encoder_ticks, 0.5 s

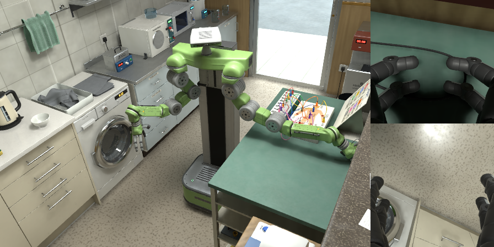R joints 26 -35 92 58 113 157 58, 396 -342 751, -2 3 -100, 87 48 0, 126, tips 18 -74 147, 18 74 147, -18 74 147, -18 -74 147. L joints 85 40 27 33 0 -56 123, 105 980 818, -12 80 -59, 99 14 0, 32, tips 18 24 130, 18 -24 130, -18 -24 131, -18 24 131. Torso joints 524. Base. Camera 1706 896 2111, -68 -45 -57, -49 86 -9
2339,1645,3090,2711,3338,3836,2708,126,18,-74,147,18,74,147,-18,74,147,-18,-74,147,3013,2504,2355,2425,2051,1410,3446,32,18,24,130,18,-24,130,-18,-24,131,-18,24,131,524,0,0,2048

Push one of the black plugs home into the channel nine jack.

2340,1646,3090,2710,3338,3836,2708,126,18,-74,147,18,74,147,-18,74,147,-18,-74,147,2996,2475,2390,2438,2079,1358,3457,32,18,24,130,18,-24,130,-18,-23,131,-18,24,131,524,0,0,2048
